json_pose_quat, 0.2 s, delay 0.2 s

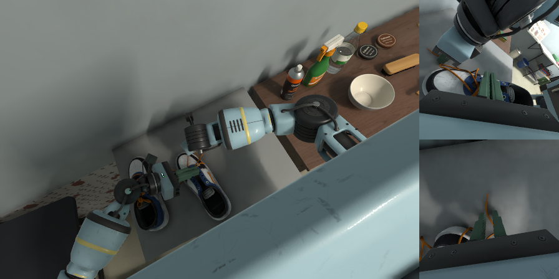R 579 -81 14, 28 -2 -96, -6 -100 0, 16. L 475 -10 107, -21 -86 -46, -92 2 39, 2. Base. Camera 307 -37 744, 33 -11 -94, -59 -80 -11
{"right": {"position": [0.579, -0.081, 0.014], "rotation": [0.005, 0.990, -0.028, 0.142], "gripper": 0.016}, "left": {"position": [0.475, -0.010, 0.107], "rotation": [0.470, 0.666, -0.536, 0.221], "gripper": 0.002}, "base": [0.000, 0.000, 0.000]}

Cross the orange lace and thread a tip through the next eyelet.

{"right": {"position": [0.579, -0.080, 0.018], "rotation": [0.005, 0.989, -0.028, 0.142]}, "left": {"position": [0.476, -0.010, 0.108], "gripper": 0.000}}
